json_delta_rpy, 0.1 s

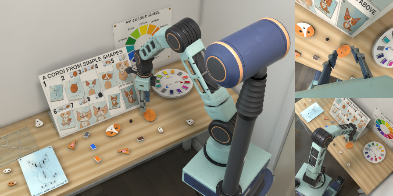R 488 -70 78, 1 0 -100, 43 -90 1, 54. Base. Camera -346 835 1314, 48 -53 -70, -76 -65 -2

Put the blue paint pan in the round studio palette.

{"arm": {"position": {"x": 2.3, "y": 27.6, "z": -0.1}, "rotation": {"roll": -0.2, "pitch": -0.1, "yaw": 4.1}}}
